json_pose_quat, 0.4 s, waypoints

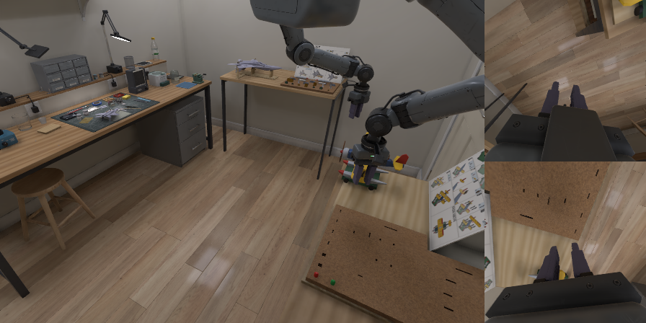R 151 -238 999, 0 0 -100, -90 44 0, 26. L 533 199 990, 0 0 -100, -100 -5 0, 26. Base. Camera -507 -730 1534, 35 76 -55, 91 -41 1
{"right": {"position": [0.151, -0.238, 0.999], "rotation": [0.001, 0.529, -0.848, -0.001], "gripper": 0.026}, "left": {"position": [0.533, 0.199, 0.990], "rotation": [0.001, 0.723, -0.691, -0.001], "gripper": 0.026}, "base": [0.000, 0.000, 0.000]}

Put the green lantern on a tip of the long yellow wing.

{"right": {"position": [0.069, -0.299, 0.969], "rotation": [0.001, 0.345, -0.939, -0.005]}, "left": {"rotation": [0.001, 0.726, -0.688, -0.001]}}
